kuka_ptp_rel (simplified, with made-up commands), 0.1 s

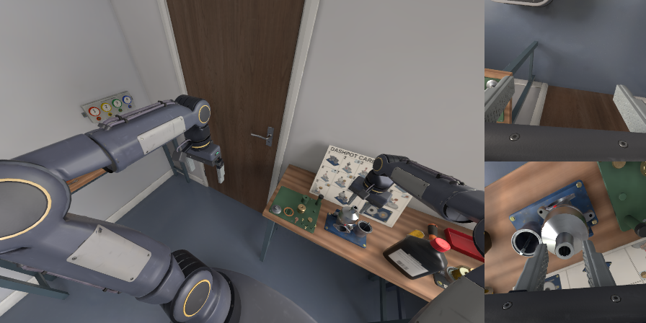R joints -1 41 4 75 -24 68 39, 563 -216 173, 0 0 -100, 43 90 0, 37. L joints -7 -7 -7 102 -21 86 1, 331 314 338, 0 0 -100, 0 100 0, 110. Torso joints 525. Base. Camera 47 37 742, 66 32 -68, 44 -90 0

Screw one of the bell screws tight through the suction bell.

R: PTP_REL {A1 -1.43, A2 -0.73, A3 -0.26, A4 0.92, A5 0.32, A6 0.21, A7 2.96}
R: GRIP(15.4)
